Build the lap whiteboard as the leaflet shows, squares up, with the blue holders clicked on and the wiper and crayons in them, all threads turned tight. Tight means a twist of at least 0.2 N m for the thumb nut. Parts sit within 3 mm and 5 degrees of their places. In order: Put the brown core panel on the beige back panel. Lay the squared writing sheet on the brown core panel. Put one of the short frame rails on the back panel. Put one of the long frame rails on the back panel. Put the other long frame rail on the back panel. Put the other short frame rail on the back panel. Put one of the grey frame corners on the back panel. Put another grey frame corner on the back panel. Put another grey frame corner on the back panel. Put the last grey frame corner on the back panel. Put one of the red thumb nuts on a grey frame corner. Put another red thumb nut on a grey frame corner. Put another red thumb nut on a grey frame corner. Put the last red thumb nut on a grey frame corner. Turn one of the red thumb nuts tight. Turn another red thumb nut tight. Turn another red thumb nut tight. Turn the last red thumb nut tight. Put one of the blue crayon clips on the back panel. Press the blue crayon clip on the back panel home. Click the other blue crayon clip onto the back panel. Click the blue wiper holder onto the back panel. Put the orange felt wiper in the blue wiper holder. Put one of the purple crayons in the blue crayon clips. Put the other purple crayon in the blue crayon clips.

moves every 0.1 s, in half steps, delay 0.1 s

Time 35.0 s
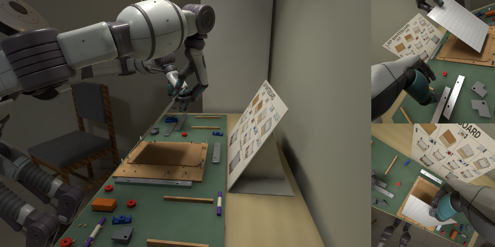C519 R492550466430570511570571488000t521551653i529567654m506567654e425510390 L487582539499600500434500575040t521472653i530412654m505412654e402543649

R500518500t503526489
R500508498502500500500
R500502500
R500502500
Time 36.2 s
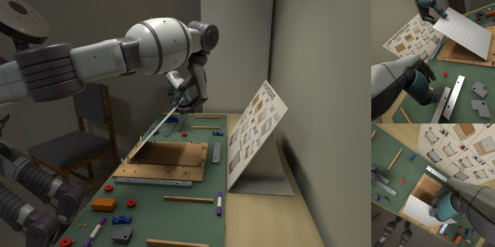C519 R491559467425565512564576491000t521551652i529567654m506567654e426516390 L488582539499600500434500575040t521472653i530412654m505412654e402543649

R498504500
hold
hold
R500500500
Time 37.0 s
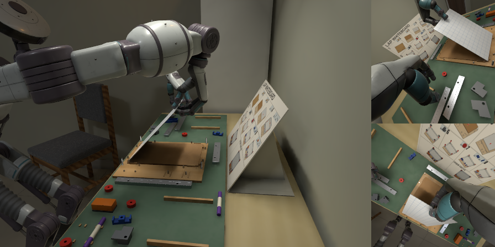C519 R490560467424564512564577492000t521551653i529567654m506567654e426517391 L487582539500600500434500575040t521472653i530412654m505412654e402543649

R500506500
R500506500
hold
R500502500
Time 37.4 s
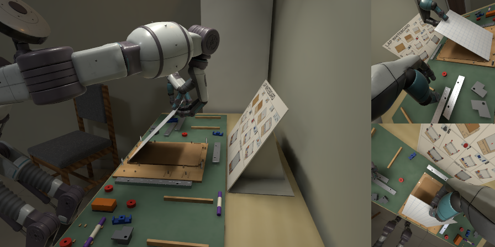C519 R490561467424564512564577492000t521551652i529567654m506567654e426517391 L487582539500600500434500575040t521472653i530412654m505412654e402543649

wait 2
Rt502520492i500487495m500493497
Rt500507498i500496498m500498499
Rt500499500i500501500m500501500
R500500500
R502504500t500499500i500501500m500501500
R506506499m500501500
R512512498498502498500t500498500i500503500m500503500
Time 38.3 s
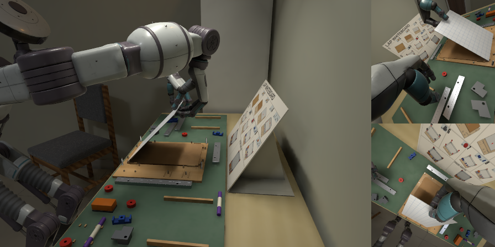C519 R491561467424564512564577492001t521548653i529569654m506569654e427518391 L487582539500600500434500575040t521472653i530412654m505412654e402543649

R518516499495502497500t500492500i500507500m500507500
R524524499496502486500t500488500i500511500m500510500
R528532498497500476500t501487500i501512500m500511500
R525544494497500478500t500488500i501511500m500511500e492504483
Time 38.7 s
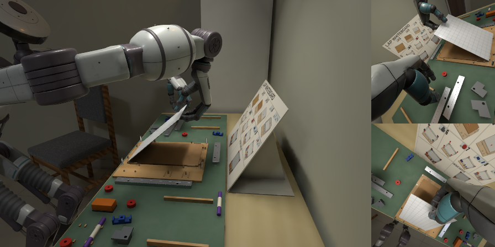C519 R495565467428569511568573489018t521540653i529578654m506578654e427519391 L487582539500600500434500575040t521472653i530412654m505412654e402543649

R523550495498500484500t500490500i501509500m500511500
R524554497498500488500m500509500
R524556497499500490500m500504500
R520552497499500490500m500499500
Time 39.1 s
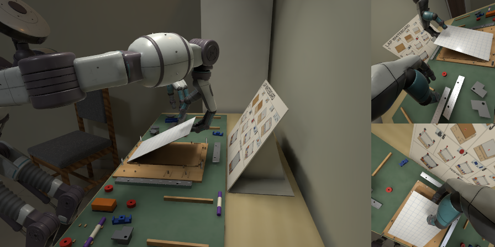C519 R501576466436576509575565488041t521529653i530589654m506590654e427522390 L487582539500600500434500575040t521472653i530412654m505412654e402543649

R514548498498500488500
R510548499498500488500
R510548499499500490500
R508542499501502490500
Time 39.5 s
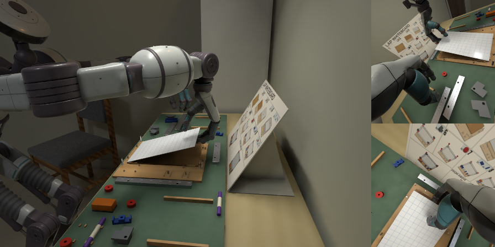C519 R504586465442581508580559488041t521528653i530589654m506589655e427526389 L487582539500600500434500575040t521472653i530412654m505412654e402543649

R504536499500500488500
R502530500498500486500
R502528500498500486500
R504528499498500484500
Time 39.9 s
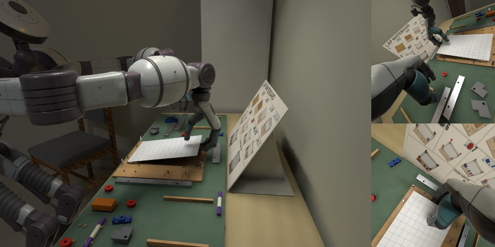C519 R505594465448585508584552487041t521528653i530589654m506589655e425529386 L487582539500600500434500575040t521472653i530412654m505412654e402543649

R506528497498500484500
R512516498498500488500
R514506498
R504502499i500499500
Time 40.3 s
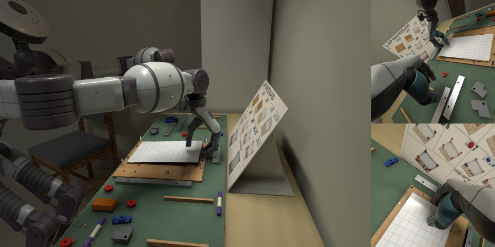C519 R508598465456590506589544487040t521528653i530589654m506588654e425530385 L487582539500600500434500575040t521472653i530412654m505412654e402543649

R490502501e497492496
R486500502
hold
R502498500
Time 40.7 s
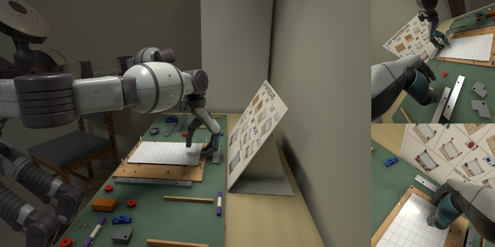C519 R506599465457590506589544486040t521528653i530588654m506589655e424529384 L487582539500600500434500575040t521472653i530412654m505412654e402543649

R510496499
R510486499499500492500m500499500
R502476500498500484500
R492464501497500478500
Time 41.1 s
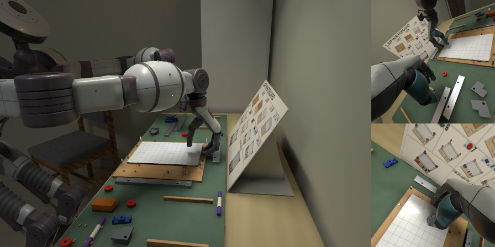C519 R508597465460591506590541486040t521528653i530588654m506588655e423528383 L487582539499600500434500575040t521472653i530412654m505412654e402543649

R488460502497500476500
R490472501497500482500
R496488501
hold
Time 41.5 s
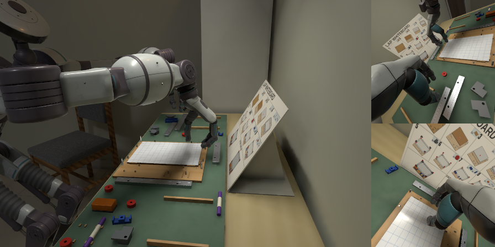C519 R507591465473596504595527485040t521528653i530588654m506588655e420524379 L487582539500600500434500575040t521472653i530412654m505412654e402543649

hold
hold
hold
R513502504499500494500t501501500i500499500m500498500
